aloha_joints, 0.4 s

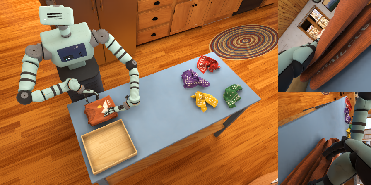R joints 72 42 -89 128 39 -63 39, 361 14 904, 50 -1 -87, 2 100 0, 60, tips 13 3 104, 17 75 105, 4 75 105. L joints 45 39 -45 64 146 -72 -71, 509 121 841, 1 -48 -88, -4 88 -48, 25, tips 46 -87 62, 22 -120 81, 4 -129 86. Torso joints 279. Base. Camera 1167 -17 2098, -50 26 -82, 43 90 3
[0.781, 0.677, -0.784, 1.110, 2.540, -1.256, -1.235, 0.31, 0.046, -0.087, 0.062, 0.022, -0.120, 0.081, 0.004, -0.129, 0.086, 1.251, 0.733, -1.547, 2.240, 0.676, -1.091, 0.686, 0.75, 0.013, 0.003, 0.104, 0.017, 0.075, 0.105, 0.004, 0.075, 0.105, 0.279, 0.000, 0.000, 0.000]

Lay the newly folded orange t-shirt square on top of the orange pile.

[0.781, 0.673, -0.791, 1.105, 2.520, -1.247, -1.243, 0.30, 0.047, -0.085, 0.065, 0.022, -0.117, 0.085, 0.004, -0.126, 0.089, 1.241, 0.727, -1.543, 2.282, 0.679, -1.148, 0.719, 0.74, 0.013, 0.003, 0.104, 0.017, 0.075, 0.105, 0.004, 0.076, 0.105, 0.279, 0.000, 0.000, 0.000]
